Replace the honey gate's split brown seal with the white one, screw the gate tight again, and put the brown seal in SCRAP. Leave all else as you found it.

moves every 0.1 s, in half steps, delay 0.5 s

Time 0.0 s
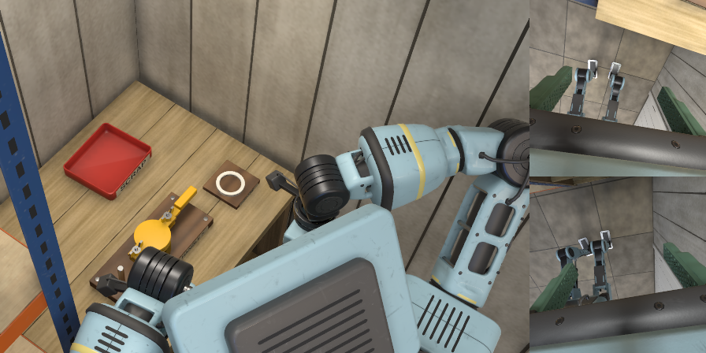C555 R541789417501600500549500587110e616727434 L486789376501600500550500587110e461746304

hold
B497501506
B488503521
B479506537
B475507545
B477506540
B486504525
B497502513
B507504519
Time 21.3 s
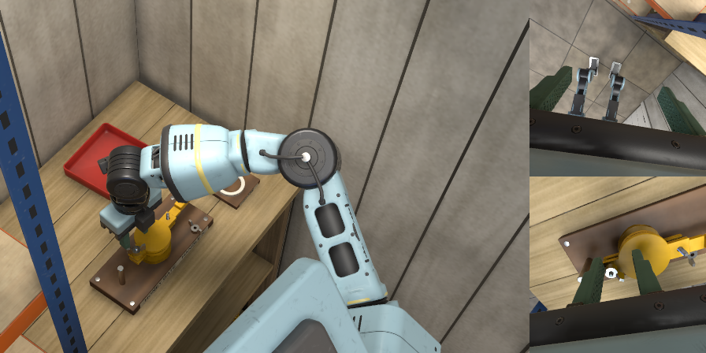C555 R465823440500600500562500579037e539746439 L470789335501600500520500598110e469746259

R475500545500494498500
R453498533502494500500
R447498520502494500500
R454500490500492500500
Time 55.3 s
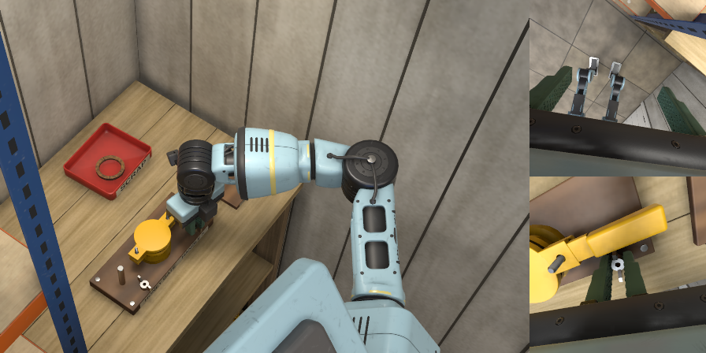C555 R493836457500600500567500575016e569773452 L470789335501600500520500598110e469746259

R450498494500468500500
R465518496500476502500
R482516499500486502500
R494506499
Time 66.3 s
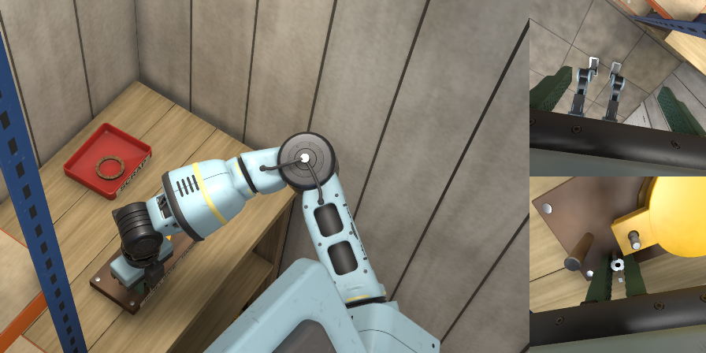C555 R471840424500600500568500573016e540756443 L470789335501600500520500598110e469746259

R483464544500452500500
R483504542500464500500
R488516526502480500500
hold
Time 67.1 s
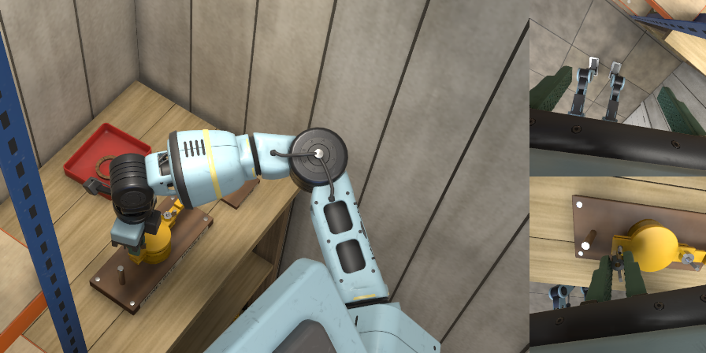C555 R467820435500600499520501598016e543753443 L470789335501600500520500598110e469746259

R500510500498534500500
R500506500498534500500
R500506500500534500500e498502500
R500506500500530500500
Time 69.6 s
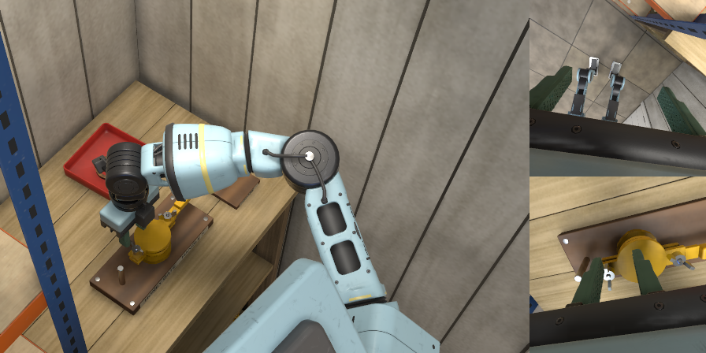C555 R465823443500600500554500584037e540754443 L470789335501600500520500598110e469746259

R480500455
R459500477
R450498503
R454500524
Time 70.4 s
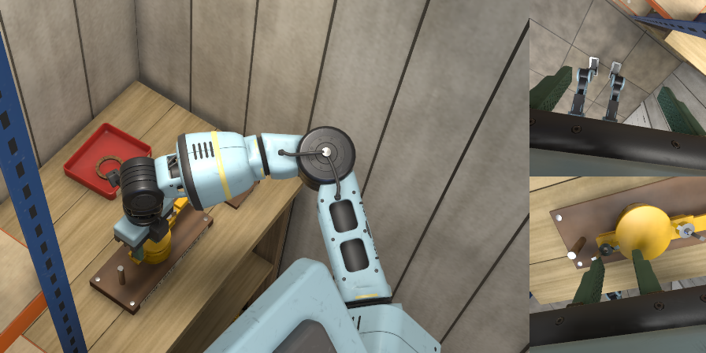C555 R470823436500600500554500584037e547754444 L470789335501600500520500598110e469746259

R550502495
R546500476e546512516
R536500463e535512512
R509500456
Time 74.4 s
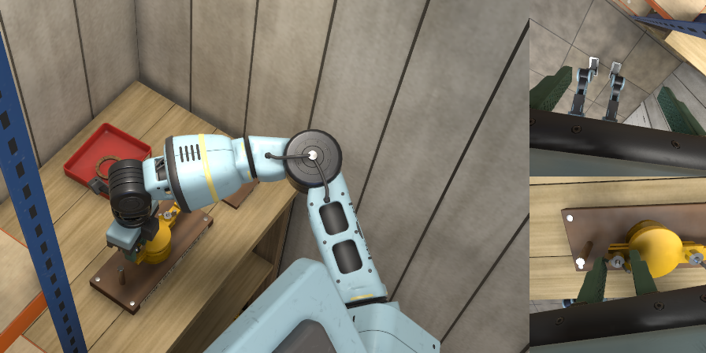C555 R466826435500600500534500594031e541755443 L470789335501600500520500598110e469746259

hold
hold
R500500502500508500500
R500500500500544500500
R500500500500580500500
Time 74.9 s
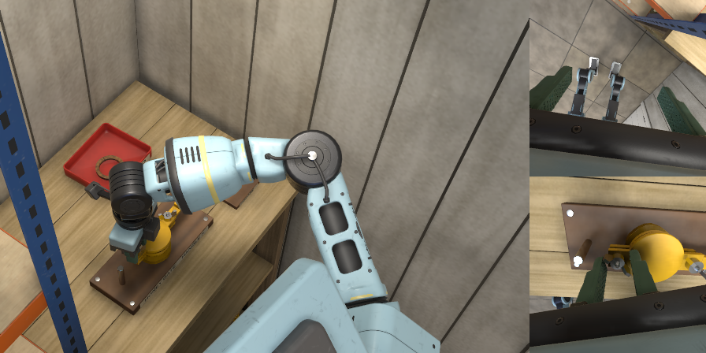C555 R466827435500600500528500596031e542755443 L470789335501600500520500598110e469746259

R500500500498598500500
R500500502498602502500
R500500502500602502500
R500500500500596500500
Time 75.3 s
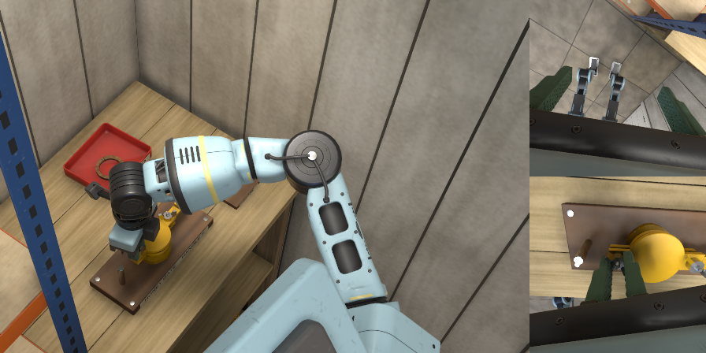C555 R466827435500600500530500596016e541755443 L470789335501600500520500598110e469746259

R500500500500560500500
R500500500500522500500
hold
hold
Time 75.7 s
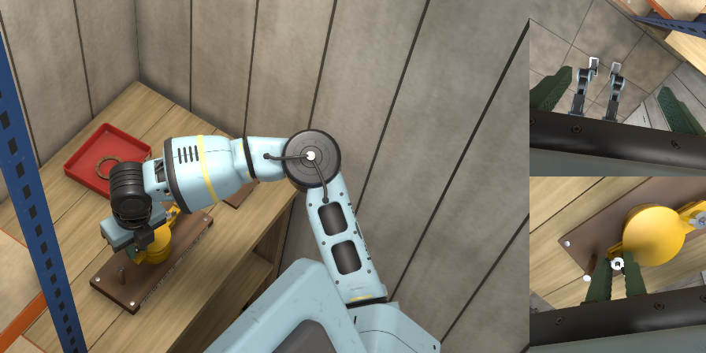C555 R466827435500600500583500556016e541753442 L470789335501600500520500598110e469746259

R500500502500534500500
R500500502498564500500e502498500
R500500500498574500500
R500500500500570500500
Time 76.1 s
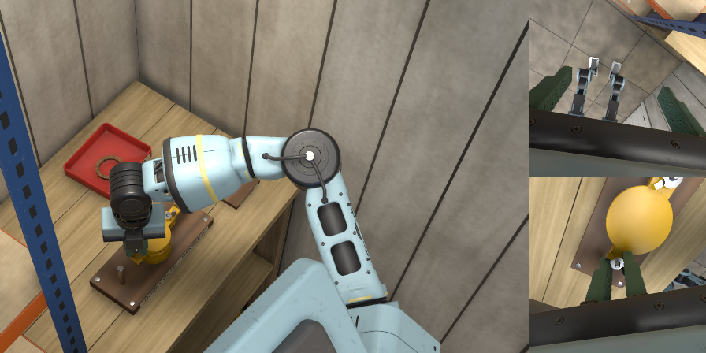C555 R466827435500600500599500515016e541751441 L470789335501600500520500598110e469746259

R500500500500546500500
hold
hold
R500500502500506500514
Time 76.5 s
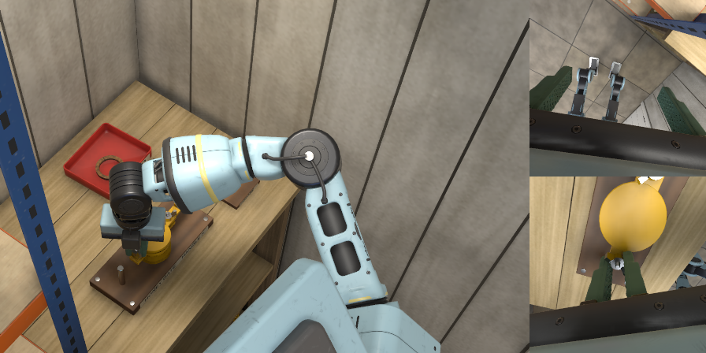C555 R466827435500600500600500493016e541750441 L470789335501600500520500598110e469746259

hold
hold
hold
R500494498
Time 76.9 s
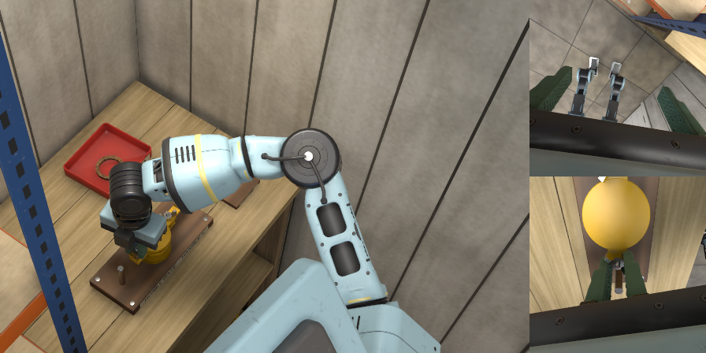C555 R466827435500600500593500463016e540749440 L470789335501600500520500598110e469746259

R500472498
R500454502500494500500
R508458511500464500500
R516474522500432500500
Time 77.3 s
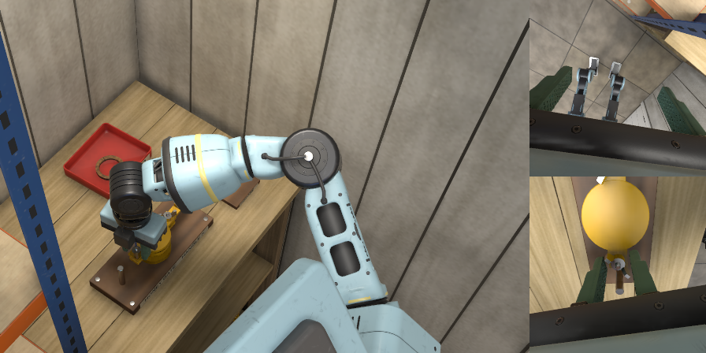C555 R466827436500600500592500461030e540749440 L470789335501600500520500598110e469746259

R520488531500418500500
R520496533500416500500
R520498533500414500500
R522500533502414500500
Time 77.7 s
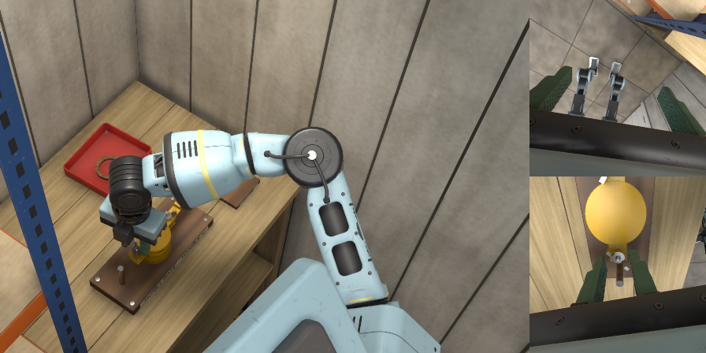C555 R466821436500600500593500462030e541747440 L470789335501600500520500598110e469746259

R522502533502416500500
R522504533500416500500
R520506531500416500500
R520510531502414500500
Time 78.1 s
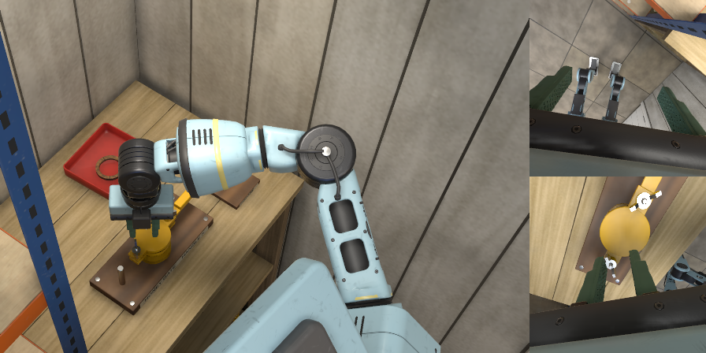C555 R470817442500600500598500518030e547750443 L470789335501600500520500598110e469746259

R519514529502414500500
R517520526502422498500
R511530514500452498500
R503536506500482500500
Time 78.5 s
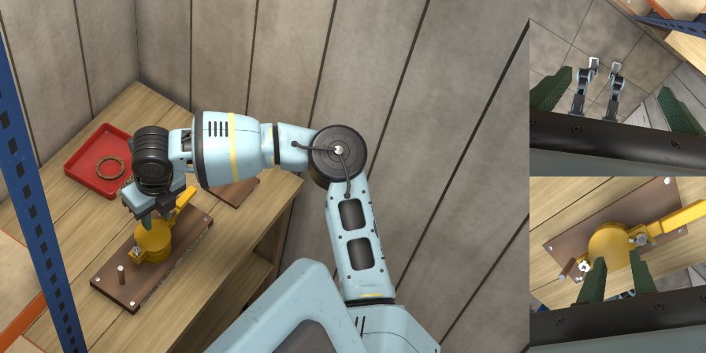C555 R475818449500600500568500573030e552755446 L470789335501600500520500598110e469746259

R500528500
R500514500500500500470
R500504500
hold
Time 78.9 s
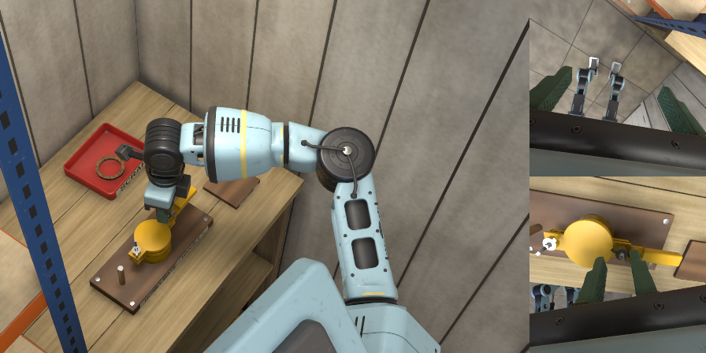C555 R479821455500600500512500599030e556759448 L470789335501600500520500598110e469746259

hold
hold
hold
R498500502500540500500
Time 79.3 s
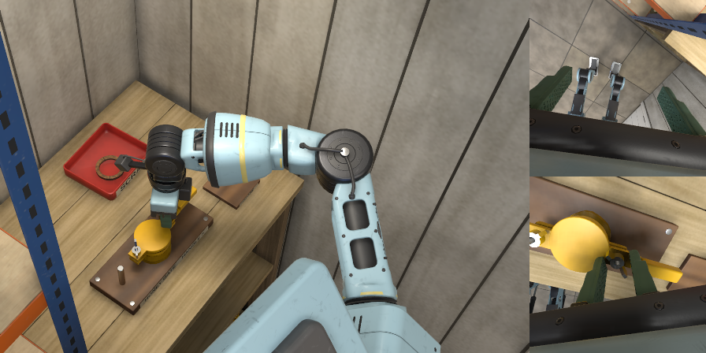C555 R479826456500600500504500600026e556761449 L470789335501600500520500598110e469746259

R498500502500578500500e500502500
R500500502500592500500
R500500502500594500500
R500500502500596500500
R500500502500594500500
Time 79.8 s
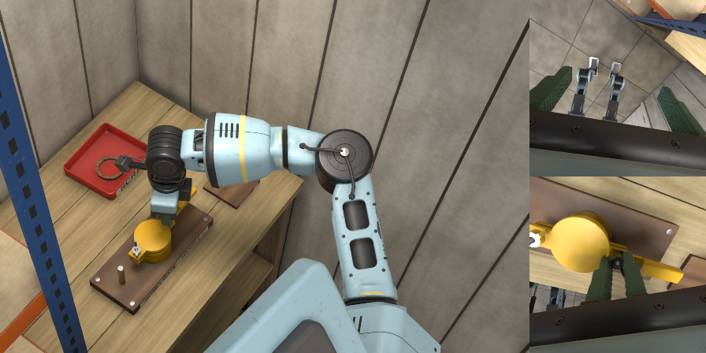C555 R479826455500600500507500600016e556761449 L470789335501600500520500598110e469746259

R500500502500594500500
R500500502500590500500
R500500502500560500500
hold
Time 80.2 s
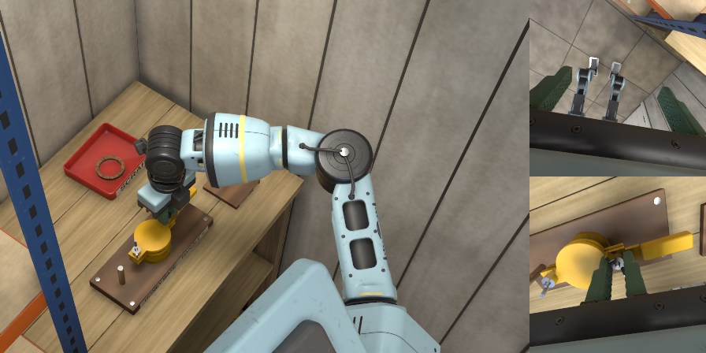C555 R479826455500600500568500574016e556761449 L470789335501600500520500598110e469746259

hold
hold
R500500502500538500500
R500500502500568500500
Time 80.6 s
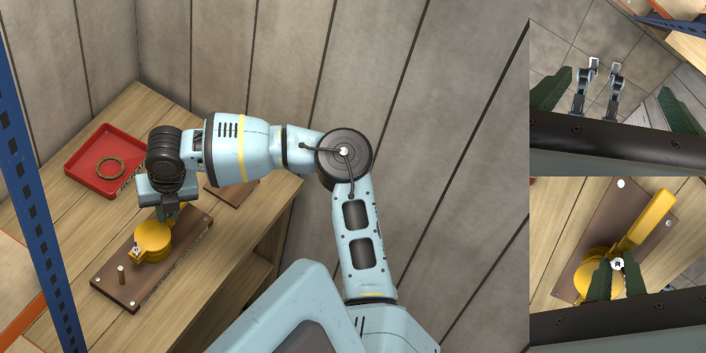C555 R479826455500600500598500521016e555759448 L470789335501600500520500598110e469746259

R500500502498580500500
R500500502498576500500
R500500502500552500500
hold
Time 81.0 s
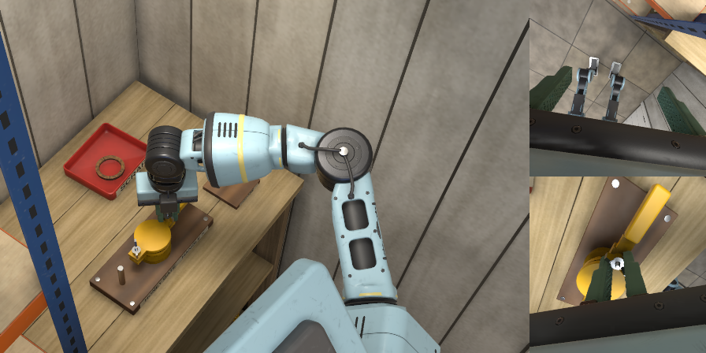C555 R479826455500600500599500514016e555759448 L470789335501600500520500598110e469746259

hold
hold
R500500502500508500513
hold
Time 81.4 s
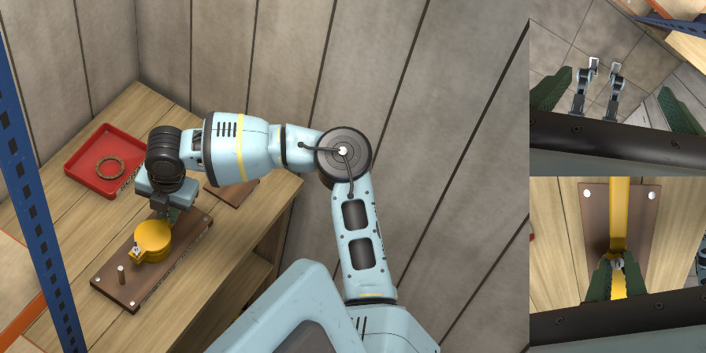C555 R479827455500600500594500465017e555758448 L470789335501600500520500598110e469746259

hold
hold
R500486498
R500462498
R503448495503496504530e516494501
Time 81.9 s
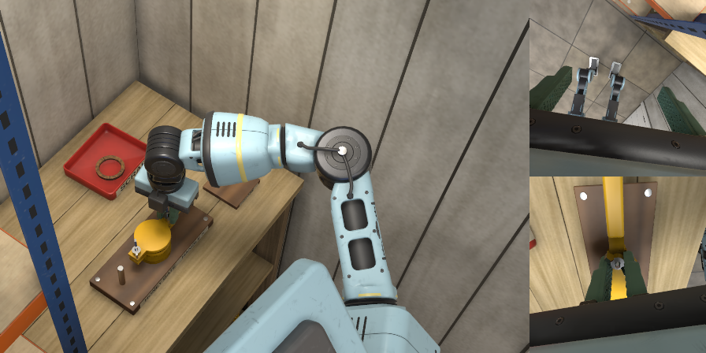C555 R479827456500600500592500461022e555757447 L470789335501600500520500598110e469746259

R510448490510488508500e534504506
R516452487514482510500
R516452485514478510500
R516450485514478510500
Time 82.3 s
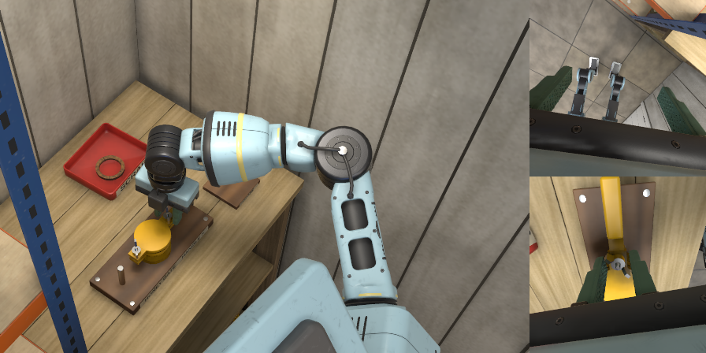C555 R479826456500600500591500459030e555757447 L470789335501600500520500598110e469746259

R516450485514478512500
R512464488512484508500
R507484495505494503500
hold
